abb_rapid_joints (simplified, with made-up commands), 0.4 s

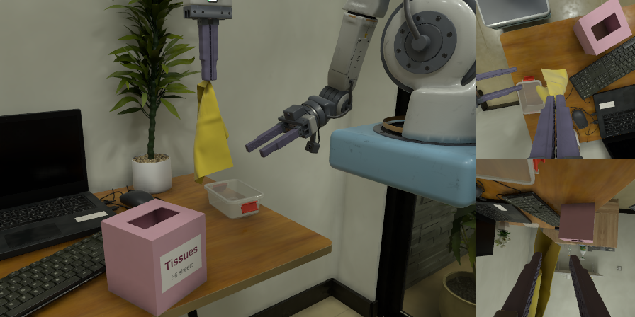R joints -13 58 107 97 67 -164, 676 135 929, 0 94 -34, -100 0 0, 39. L joints 8 19 99 0 62 -14, 691 243 1088, 0 0 -100, 10 99 0, 2. Torso joints 739. Camera 42 627 1134, 79 -55 -27, -57 -82 0
T_ROB_R: MoveAbsJ [-13.0,57.7,107.3,97.2,67.4,-164.2], v10, fine, tool0;
T_ROB_R: g_MoveTo 39.1;
T_ROB_L: MoveAbsJ [7.9,19.1,99.2,-0.3,61.6,-13.7], v10, fine, tool0;
T_ROB_L: g_MoveTo 1.7;
Set_torso [738.7];

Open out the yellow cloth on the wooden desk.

T_ROB_L: MoveAbsJ [7.9,19.1,99.2,-0.3,61.6,-13.8], v10, fine, tool0;
T_ROB_L: g_MoveTo 0.0;
